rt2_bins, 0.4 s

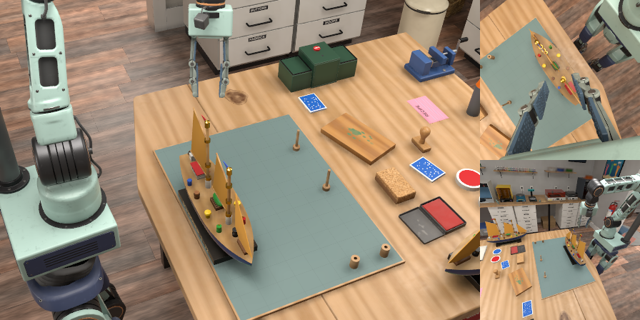R 386 32 407, -16 -28 -94, -91 40 4, 47. Base. Camera -90 -999 1254, 35 64 -69, 89 -46 3

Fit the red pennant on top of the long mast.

0 128 128 123 128 128 128 88 128 128 128
